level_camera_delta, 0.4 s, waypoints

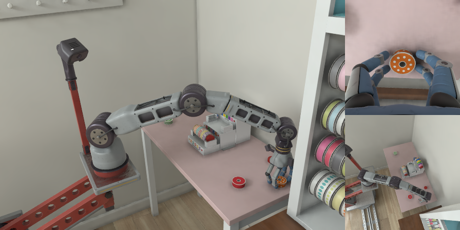R 409 836 1024, 0 100 0, 85 0 52, 57, tips 18 -36 146, 18 37 147, -18 38 147, -18 -38 147. Base. Camera 856, -3 44 90, 100 6 0

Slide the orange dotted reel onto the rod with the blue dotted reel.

R501494500500500500470t500511499i500485498m500485498r500515498 B500500500
